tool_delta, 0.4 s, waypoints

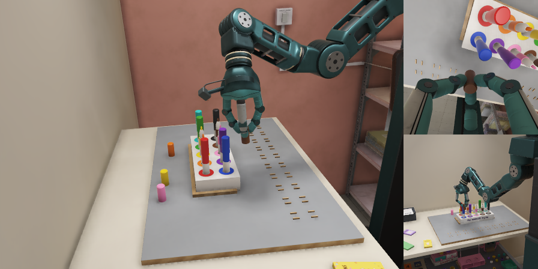R 88 319 727, 9 99 8, 13 -9 99, 13, tips 0 -16 152, 13 7 152, -13 7 152. Camera 498, -2 41 91, 100 6 0

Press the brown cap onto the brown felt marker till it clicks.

R550601488504503510487t500517491i480488486m521487485
